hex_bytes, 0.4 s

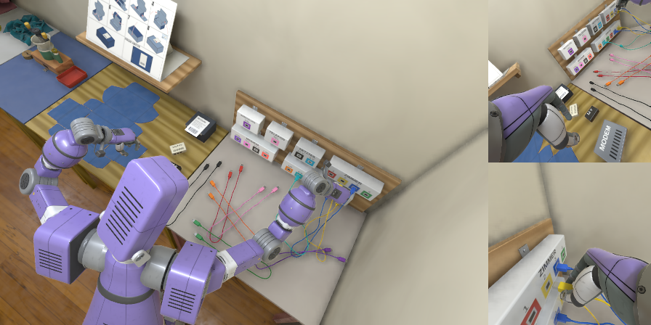R 498 1018 495, 34 79 51, 82 2 -57, 4, tips 17 33 125, 16 59 126, 7 45 63, -10 43 56. L -350 988 607, 1 100 0, -77 0 -64, 15, tips 15 -25 124, 15 -68 125, 6 -43 75, -10 -40 67. Base. Camera 1251, 9 86 50, 99 -10 0

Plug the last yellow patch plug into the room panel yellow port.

8567EA8287CC71473BFFF800800800800800800800800800800800800800800800800800800D5F800800800800800800800800800800800800800800800
